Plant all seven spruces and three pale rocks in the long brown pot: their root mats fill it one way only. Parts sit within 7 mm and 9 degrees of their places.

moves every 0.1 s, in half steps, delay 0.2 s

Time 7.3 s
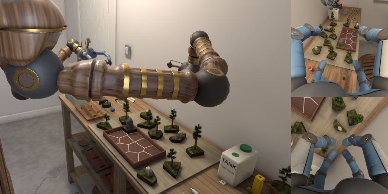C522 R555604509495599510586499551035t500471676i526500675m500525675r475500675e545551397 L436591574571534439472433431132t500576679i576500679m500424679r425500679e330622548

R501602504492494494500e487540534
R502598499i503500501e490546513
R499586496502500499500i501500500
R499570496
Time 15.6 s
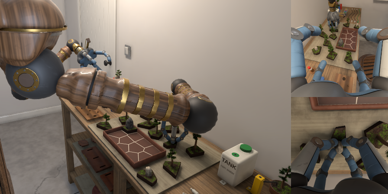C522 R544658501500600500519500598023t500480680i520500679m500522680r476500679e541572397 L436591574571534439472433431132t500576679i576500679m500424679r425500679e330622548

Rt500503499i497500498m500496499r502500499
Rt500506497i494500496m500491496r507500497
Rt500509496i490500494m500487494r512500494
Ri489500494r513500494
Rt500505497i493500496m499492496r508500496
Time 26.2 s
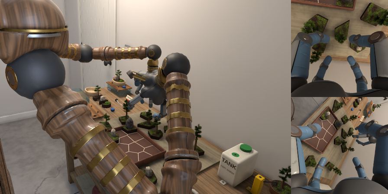C522 R507589460473566570583479551132t500424679i575500679m500576679r425500679e514603331 L514629547501600499400501506076t500548678i548500679m500452679r452500679e413570575

R563502429500532550500 L497498500
R566502429500530550500e452518468
R569502426500528550500e464506470
R569502423499524548500e471502475
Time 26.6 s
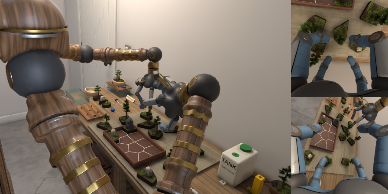C522 R521589444470554579595513527132t500424679i575500679m500576679r425500679e497614321 L514631547500600500400500507076t500548678i548500679m500452679r452500679e414571575

R569502423499522545500e482496479
R569500426499520543500e492488481
R558500435498514535500e500486484
R547500447498510528500e505484488
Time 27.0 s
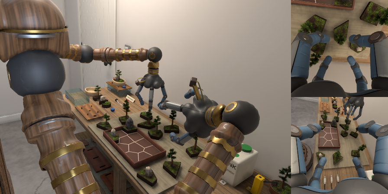C522 R537589427467541585587548510132t500424679i575500679m500576679r425500679e489615315 L514631547500600500400500507076t500548678i548500679m500452679r452500679e414571575

R535500460498508520500e508486491
R524498472499506514500e508488494
R511498485 L496498501
hold
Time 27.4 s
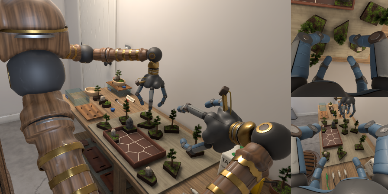C522 R548589415466534588575566503132t500424679i575500679m500576679r425500679e488612311 L514631547500600500400500507076t500548678i548500679m500452679r452500679e414571575

hold
R497498503500500500500
hold
hold
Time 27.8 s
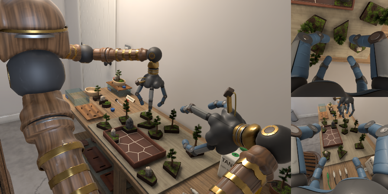C522 R549589414466534588575566503132t500424679i575500679m500576679r425500679e489611311 L514631547500600500400500507076t500548678i548500679m500452679r452500679e414571575

R496498501
R493498504 L496498501
hold
hold
hold
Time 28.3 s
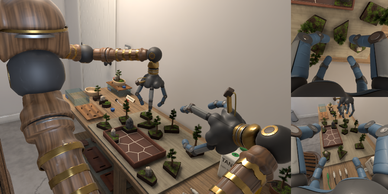C522 R549589415466534588574567503132t500424679i575500679m500576679r425500679e489612311 L514631547500600500400500507076t500548678i548500679m500452679r452500679e414571575

L497516500i498500499m500502499r502500499
L496538498t500497499i493500498m500507498r506500498
L494558500t500499500i498500500m500502500r502500500
L496568501t500499500i498500500m500502500r502500500e499530490
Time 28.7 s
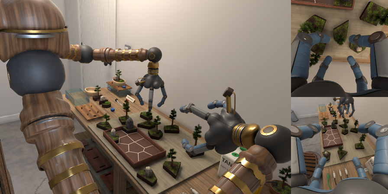C522 R548589415466534588574567503132t500424679i575500679m500576679r425500679e489612311 L514633547500600500400500507075t500548678i547500679m500453679r453500679e413573574

L497570500t500496499i495500499m500505499r506500499e498532488
L497568500t500500501i501500501m500499501r499500501e500532487
L497558500i502500501m500498501r498500501e499526490
L496544501t500500501i500500501m500500501r500500501
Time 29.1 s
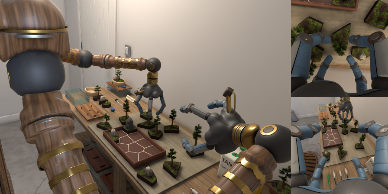C522 R548589415466534588574567503132t500424679i575500679m500576679r425500679e489612311 L514647547500600500400499507070t500546678i544500678m500456678r456500678e412579573

L497532500t500495500i495500500m500505500r504500500
L497524500i495500500m500505500r505500500
L497512500t500495500i495500500m500505500r505500500
Lt500495500i495500500m500505500r505500500
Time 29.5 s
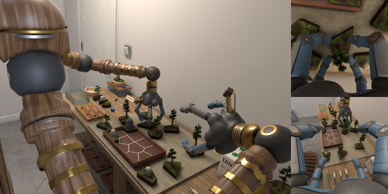C522 R548589415466534588574567503132t500424679i575500679m500576679r425500679e489612311 L513658547500600500400500507065t500543679i542500679m500458679r458500679e412584571

Lt500495500i495500500m500505500r505500500
Lt500495500i495500500m500505500r505500500
Lt500495500i495500500m500505500r505500500
Lt500495500i495500500m500505500r505500500
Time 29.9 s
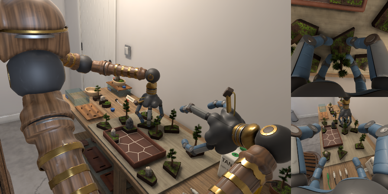C522 R548589415466534588574567503132t500424679i575500679m500576679r425500679e489612311 L513659547500600500400500507054t500537679i537500679m500463679r463500679e412585571

Lt500495500i495500500m500505500r505500500
Lt500495500i495500500m500505500r505500500
Lt500495500i495500500m500505500r505500500
Lt500495500i495500500m500505500r505500500
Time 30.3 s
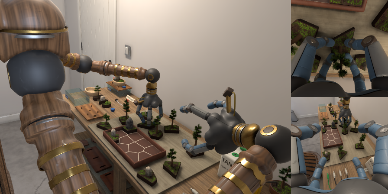C522 R548589415466534588574567503132t500424679i575500679m500576679r425500679e489612311 L514659547500600500400500507042t500531679i531500679m500469679r469500679e412585571

Lt500495500i494500500m500506500r505500500
Lt500495500i494500500m500506500r505500500
Lt500495500i494500500m500506500r506500500
Lt500495500i494500500m500506500r506500500
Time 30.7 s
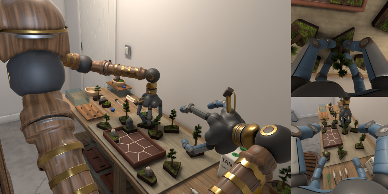C522 R548589415466534588574567503132t500424679i575500679m500576679r425500679e489612311 L514659547500600500400500507030t500524679i525500679m500475679r475500679e412585571

Lt500495500i494500500m500506500r506500500
Lt500495500i494500500m500506500r506500500
Lt500495500i494500499m500506499r506500499
Lt500495500i493500499m500507499r506500499
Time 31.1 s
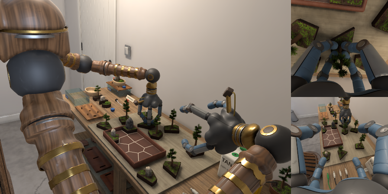C522 R548589415466534588574567503132t500424679i575500679m500576679r425500679e489612311 L514659547500600500400500507018t500519679i519500680m500481680r480500679e412585571

Lt500495500i494500500m500506500r506500500
Lt500500499i497500500m500505500r505500500
Lt500497498i496500497m500504497r503500498
Lt500494496i492500494m500508494r507500494
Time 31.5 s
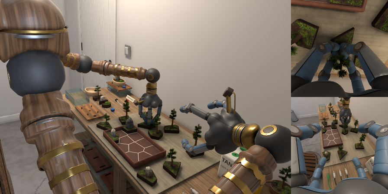C522 R548589415466534588574567503132t500424679i575500679m500576679r425500679e489612311 L514659547500600500400500507007t500514680i513500680m500487680r486500679e412584571

Lt500492496i489500493m500510493r510500493
Lt500494497i491500495m500508495r508500495
hold
hold
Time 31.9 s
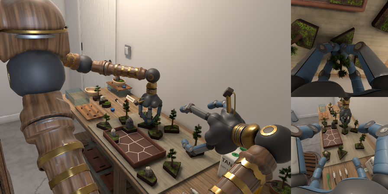C522 R548589415466534588574567503132t500424679i575500679m500576679r425500679e489612311 L514659547500600500400500507006t500513678i512500679m500488679r487500678e412585571

Lm500509495
hold
L497496503
L497492503
L497486500
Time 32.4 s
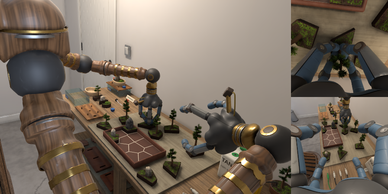C522 R548589415466534588574567503132t500424679i575500679m500576679r425500679e489612311 L514659547500600500400500507005t500513678i512500679m500488679r487500678e412585571

L497480500
L497468500
L497460500
L497462500i490500495m500510495r509500495
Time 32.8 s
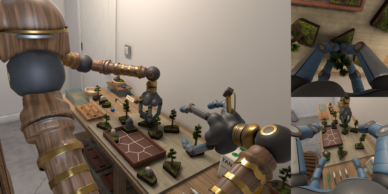C522 R548589415466534588574567503132t500424679i575500679m500576679r425500679e489612311 L514656547500600500400500507005t500513678i512500679m500488679r487500678e412584571

L497470500t500494497i489500494m500511494r510500494e505482503
L496484501t500493496i488500493m500512493r512500493
hold
L497498500
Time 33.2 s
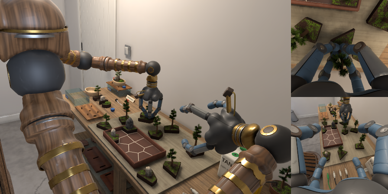C522 R548589415466534588574567503132t500424679i575500679m500576679r425500679e489612311 L514649547500600500400500507005t500513678i512500679m500488679r487500678e412580572

hold
L497496500
L497482500
L498464501
